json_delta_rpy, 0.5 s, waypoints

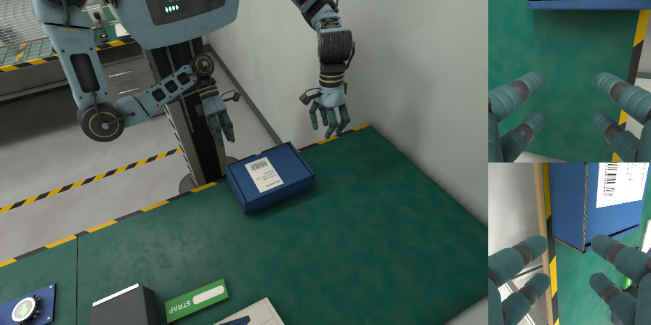R 254 -28 121, 64 -11 -76, 75 -13 64, 33, tips 18 -25 131, 19 25 131, -19 25 131, -19 -25 131. L 434 221 166, 25 -6 -97, -95 17 -26, 39, tips 19 27 131, 19 -28 131, -19 -28 131, -19 28 131. Base. Camera 724 -239 659, -53 31 -79, 56 83 -5

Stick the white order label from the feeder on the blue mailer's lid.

{"right": {"position": {"x": 0.1, "y": -0.7, "z": -0.2}, "rotation": {"roll": 0.1, "pitch": 0.0, "yaw": 0.0}, "thumb": {"thumb_x": 0.0, "thumb_y": -0.1, "thumb_z": 0.0}, "index": {"index_x": 0.0, "index_y": 0.1, "index_z": -0.1}, "middle": {"middle_x": 0.0, "middle_y": 0.1, "middle_z": -0.1}, "ring": {"ring_x": 0.0, "ring_y": -0.1, "ring_z": -0.1}}, "left": {"position": {"x": 1.3, "y": 1.2, "z": 0.2}, "rotation": {"roll": 0.4, "pitch": -0.4, "yaw": 0.2}, "thumb": {"thumb_x": 0.0, "thumb_y": 0.4, "thumb_z": -0.1}, "index": {"index_x": 0.0, "index_y": -0.2, "index_z": -0.1}, "middle": {"middle_x": 0.0, "middle_y": -0.4, "middle_z": -0.1}, "ring": {"ring_x": 0.0, "ring_y": 0.1, "ring_z": -0.1}}, "base": {"forward": -0.1, "left": 0.0, "turn_left": 0.0}}
